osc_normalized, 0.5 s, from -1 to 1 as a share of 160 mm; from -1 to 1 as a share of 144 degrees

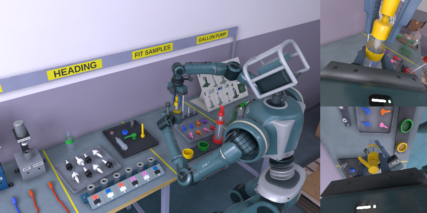R 540 42 237, 0 0 -100, -100 9 0, 30. L 542 32 169, 31 -92 -24, -95 -32 0, 41. Base. Camera -304 1161 1052, 56 -65 -51, -75 -66 0

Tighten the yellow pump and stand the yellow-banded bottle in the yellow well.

[0.000, 0.000, 0.000, 0.000, 0.000, 0.000, 0.56, -0.001, -0.002, 0.000, 0.000, 0.000, 0.000, -0.38, 0.000, 0.000, 0.000]
